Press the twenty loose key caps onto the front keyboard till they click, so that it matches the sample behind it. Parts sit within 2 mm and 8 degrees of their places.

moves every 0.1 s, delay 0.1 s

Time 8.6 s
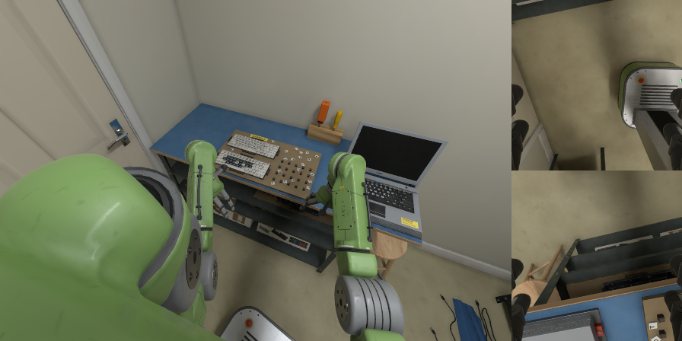C549 R561663338500600500418500558126t518426647i518574647m482574647r482426647e553616263 L461663351500600500582500442126t518574647i518426647m482426647r482574647e467620277

R500499498 L500499499
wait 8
R502499498 L502499498
R507498495499496500500 L512499498501500500500
R514496490498491500500 L525499499
R524494483497486501500 L542499500502500499500
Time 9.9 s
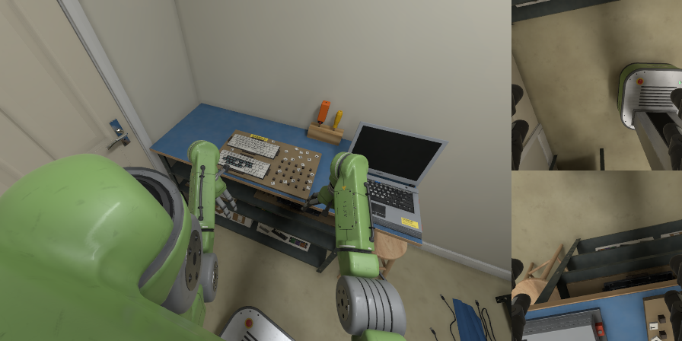C549 R563662337500600499416501554126t518426647i518574647m482574647r482426647e554615263 L464663351500600501582501442126t518574647i518426647m482426647r482574647e467620276

R532492478496482501500 L556499501502500498500
R534491476495480500500 L562499501502500498500
R534491476495479499500 L563499502503500498500e509502510
R534491477494479499500 L562499502503500497500
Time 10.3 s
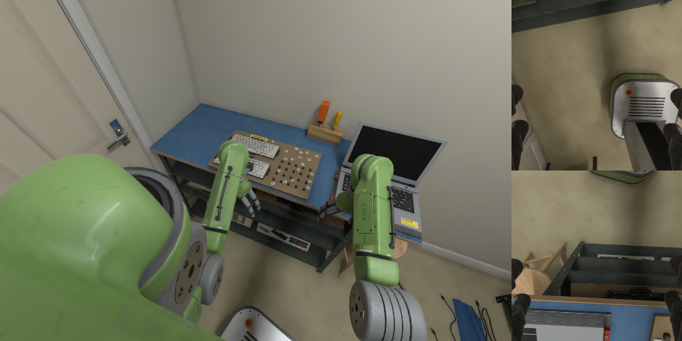C549 R576659329501600493404503529126t518426647i518574647m482574647r482426647e558612259 L488663352501600503582501442126t518574647i518426647m482426647r482574647e469619277

R534491477494480499500 L562499502502500497500
R534491476494480498500 L561499501502500497500
R535491476495479497500 L562498501503500497500
R535491476495479497500 L562498501503500497500
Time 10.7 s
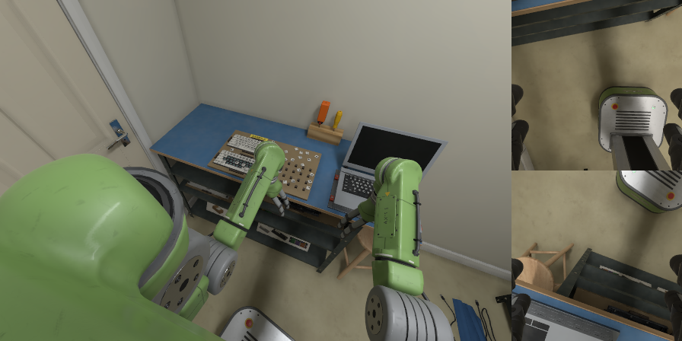C549 R591656319506599486400505498126t518426647i518574647m482574647r482426647e563606255 L515663354503600507582501442126t518574647i518426647m482426647r482574647e475619283

R534491476495479497500 L563498502503500497500
R533491476495480497500 L563499502503500497500e530498520
R534491476496480496500 L562499502503500497500e533497519
R533491476496480496500 L562498502503500497500e535494518
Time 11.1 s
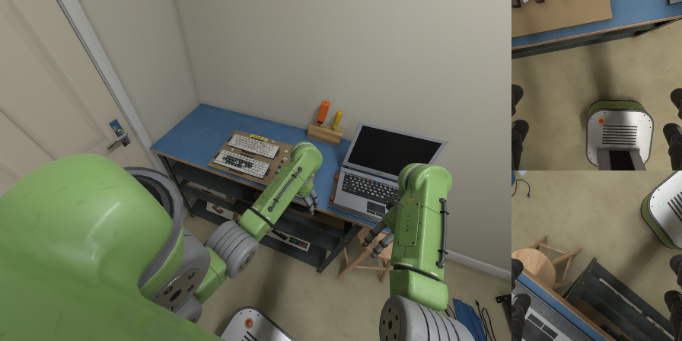C549 R605652310513598483405508471126t518426647i518574647m482574647r482426647e565602250 L538663355506599510582501443126t518574647i518426647m482426647r482574647e486617291

R533491476496479496500 L562498502503500497500e537491517
R533491476496479495500e502498493 L562498502503500497500e538489516
R533491476497480495500 L562498502503500497500
R533491476498480495500 L561498503503500497500
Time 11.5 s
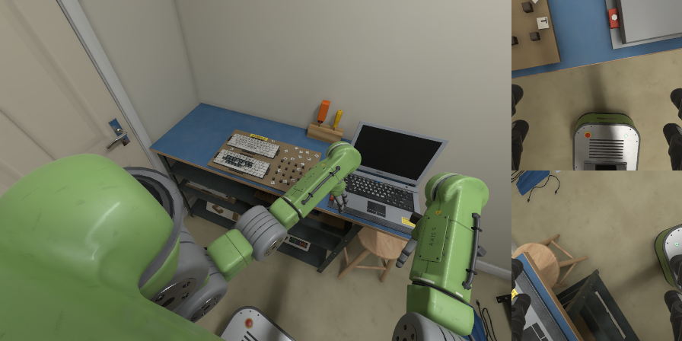C549 R622647299525595484421511439126t518426647i518574647m482574647r482426647e567600244 L569662356508599513582501443126t518574647i518426647m482426647r482574647e502612298

R532491476498480495500 L559498503503500497500
R524493481498484496500 L547497502503501497500
R516495487499490497500 L532497501
R507497493499495498500 L515498501
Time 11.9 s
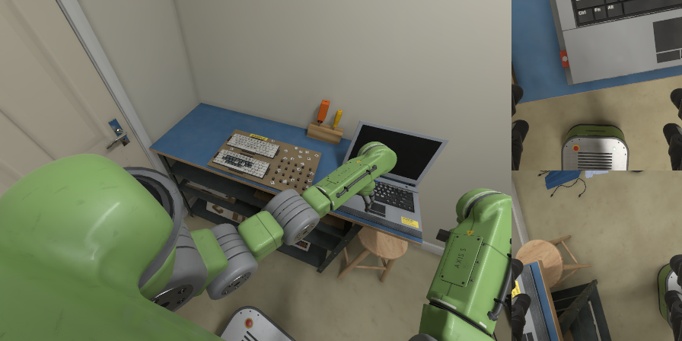C549 R634644290534594490441513421126t518426647i518574647m482574647r482426647e566602237 L591661358510598516582501442126t518574647i518426647m482426647r482574647e519603304

L503499501501500498500
hold
L497499500
hold
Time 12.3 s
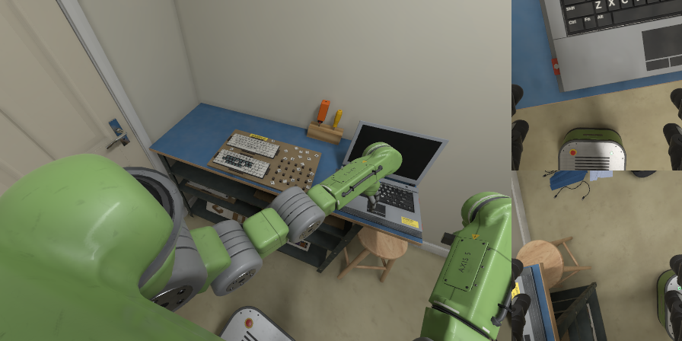C549 R636644289535593491443513419126t518426647i518574647m482574647r482426647e567603236 L594661358511598517582500442126t518574647i518426647m482426647r482574647e522601304

hold
hold
hold
R498498499 L498498500
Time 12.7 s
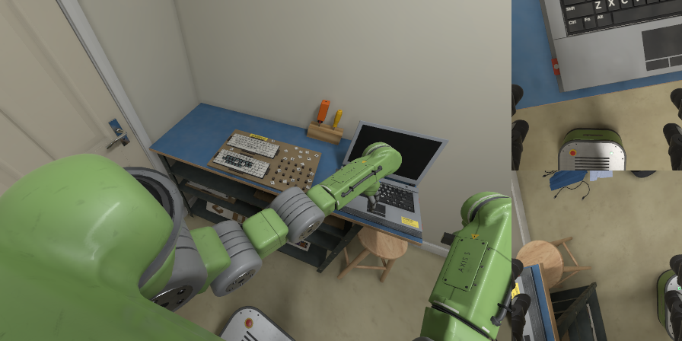C549 R636644289535593491443513419126t518426647i518574647m482574647r482426647e567603236 L594661358512598517582500442126t518574647i518426647m482426647r482574647e522601304

hold
hold
hold
hold
B501502501
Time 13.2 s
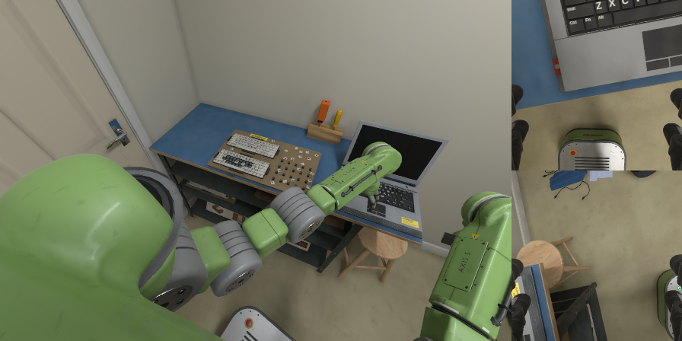C549 R636643289535593491443514419126t518426647i518574647m482574647r482426647e567603236 L594661358512598517582500442126t518574647i518426647m482426647r482574647e522601304

B503507502
B507515504
B510523506
B514531509
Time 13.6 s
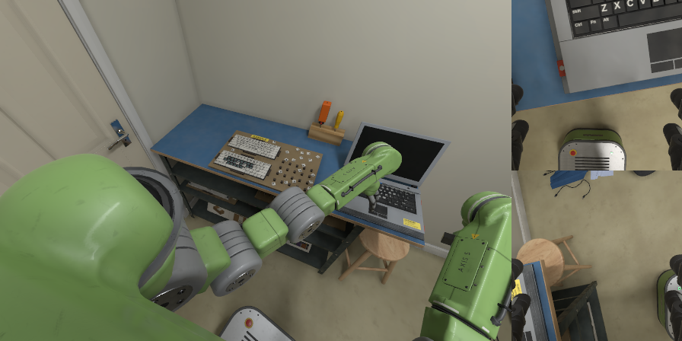C549 R635644290535593491443514419126t518426647i518574647m482574647r482426647e565603238 L594661359511598517582501442126t518574647i518426647m482426647r482574647e520601307

B517539511
R497499502 B520545513
B522550514
B524554516
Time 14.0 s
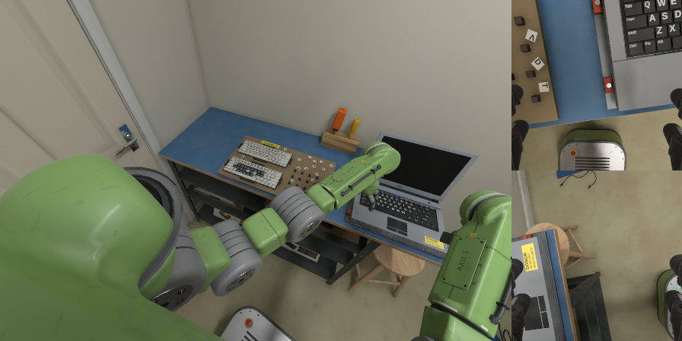C549 R635644290535593491443513419126t518426647i518574647m482574647r482426647e565603240 L593661359512598517582500442126t518574647i518426647m482426647r482574647e519601308

B525558517
B526562518
B527564518
B528565518
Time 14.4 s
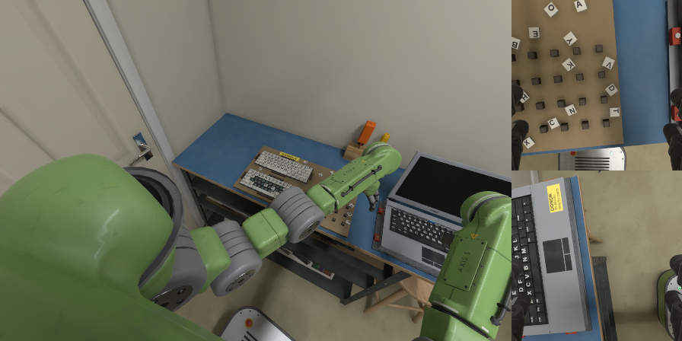C549 R635644290535593491443513419126t518426647i518574647m482574647r482426647e566603236 L594661358511598517582501442126t518574647i518426647m482426647r482574647e521601305

B528564518
B527563518
B526561518
B525557517
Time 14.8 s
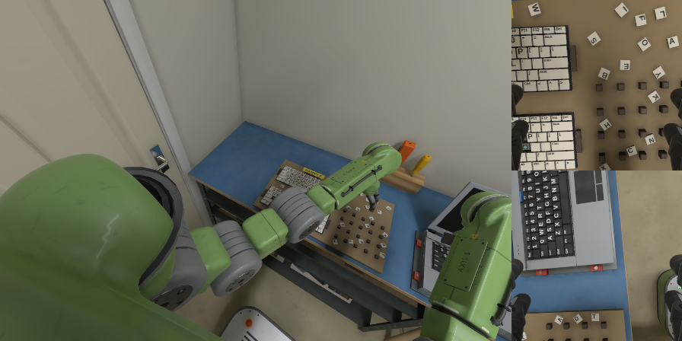C549 R636644289535593490443513419126t518426647i518574647m482574647r482426647e567603235 L594661358512598517582500442126t518574647i518426647m482426647r482574647e522601303

B523553515
B521548513
B519542512
B516535510
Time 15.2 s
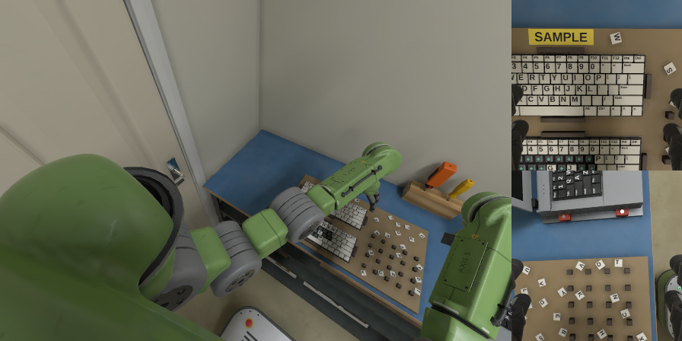C549 R636643289535593490443513419126t518426647i518574647m482574647r482426647e567603235 L594661357512598517582500442126t518574647i518426647m482426647r482574647e522601303

B512528508
B509520506
B505512504
hold
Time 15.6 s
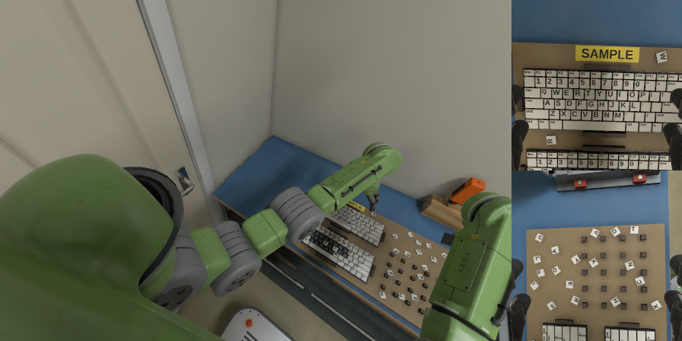C549 R636643288536593490443513419126t518426647i518574647m482574647r482426647e567603234 L594661357512598517582500442126t518574647i518426647m482426647r482574647e523601303

hold
hold
hold
hold
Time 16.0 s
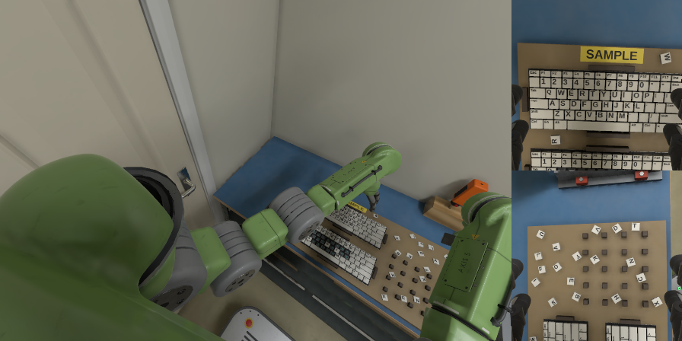C549 R635643289535593491443514419126t518426647i518574647m482574647r482426647e567603236 L594661358512598517582500442126t518574647i518426647m482426647r482574647e522601305

hold
hold
L498499499
hold
